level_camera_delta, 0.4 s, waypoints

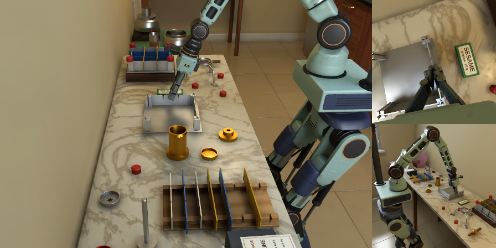R -45 650 1265, -35 94 -1, -6 -1 100, 2. Base. Camera 704, 1 53 85, 100 -1 0

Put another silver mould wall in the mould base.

R500502500498500500520 B501501500
